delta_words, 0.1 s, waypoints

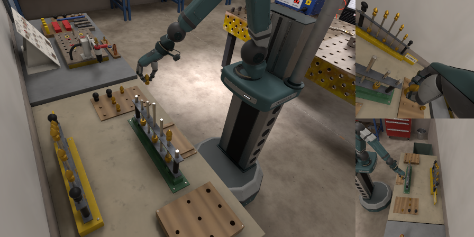R -105 575 856, -6 100 2, -98 -5 -19, 10, tips 16 34 124, 24 60 125, 6 59 125. Base. Camera 837, 4 69 72, 100 -5 0

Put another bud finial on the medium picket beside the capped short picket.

R right 29 up 29 near 73 ccw 9 close 10t501507498i499496499m500496498 B500500500
